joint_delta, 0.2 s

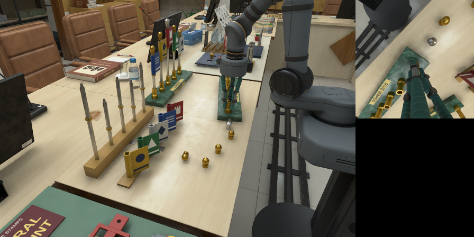R joints -8 34 3 138 -12 45 143, 416 -72 59, 0 0 -100, -1 100 0, 20. Torso joints 631. Base. Camera 293 849 535, 30 -80 -52, -93 -36 0

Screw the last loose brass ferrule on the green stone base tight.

R498502500500501501508492 B500500500
